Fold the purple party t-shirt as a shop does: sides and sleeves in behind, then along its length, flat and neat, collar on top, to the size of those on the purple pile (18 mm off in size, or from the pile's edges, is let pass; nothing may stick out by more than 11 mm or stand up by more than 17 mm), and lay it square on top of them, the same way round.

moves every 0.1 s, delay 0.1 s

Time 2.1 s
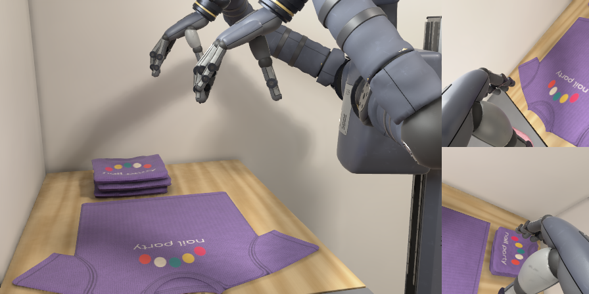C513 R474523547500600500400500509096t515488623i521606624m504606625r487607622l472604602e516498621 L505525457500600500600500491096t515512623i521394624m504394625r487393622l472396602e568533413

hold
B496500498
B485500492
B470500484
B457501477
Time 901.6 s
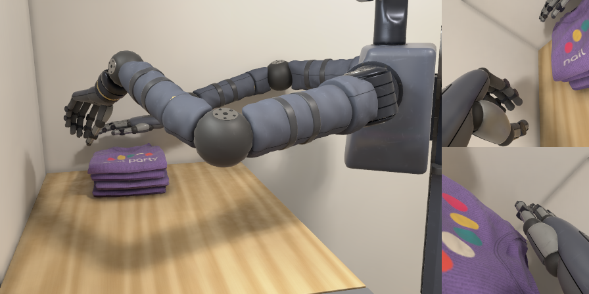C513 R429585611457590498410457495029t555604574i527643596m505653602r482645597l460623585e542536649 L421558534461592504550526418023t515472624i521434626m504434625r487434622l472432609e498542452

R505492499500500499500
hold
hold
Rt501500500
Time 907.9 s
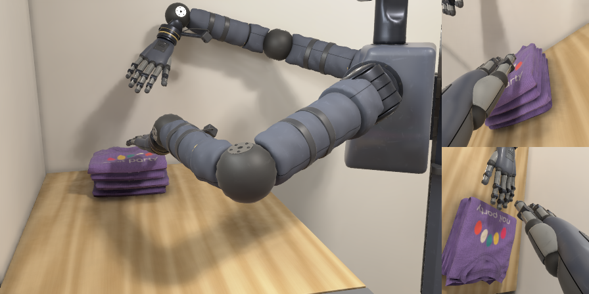C513 R449540609470594517477511403029t555604574i527643596m505653602r482645597l460623585e540513641 L456585556483591539535542417030t555396574i527356597m504347602r482356598l460377585e507555445

L498503528502501501500
L498504528502500501500
L498504528
L499503527501500501500
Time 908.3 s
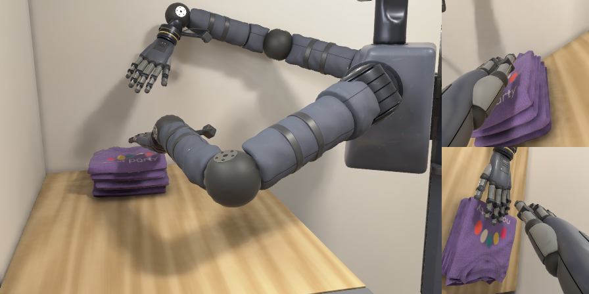C513 R449540609470594518477511403029t555604574i527643596m505653602r482645597l460623585e540513641 L456586568483590541534544417030t555396574i527356597m504347602r482356598l460377585e501560455

L498504527502501501500
L498504528
L497504528501500501500e492506524
L497504528
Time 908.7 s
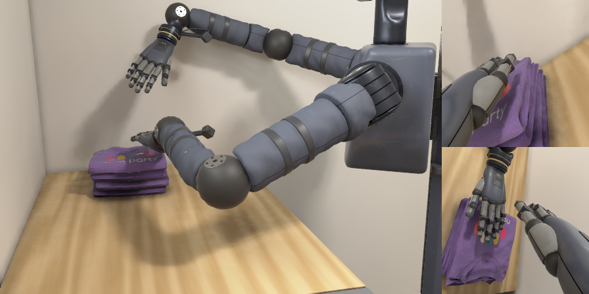C513 R449540609470594518477511403029t555604574i527643596m505653602r482645597l460623585e540513641 L455588580483589543533546418030t555396574i527356597m504347602r482356598l460377585e498565465

L496504528
L496505528
L496507527
L497511524
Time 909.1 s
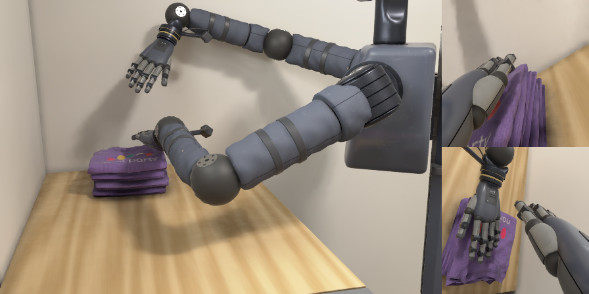C513 R449540609470594517477511403029t555604574i527643596m505653602r482645597l460623585e540513641 L453590593482588543533547418030t555396574i527356597m504347602r482356598l460377585e494567477

L497513521
L497515517
L498515514
L499512510
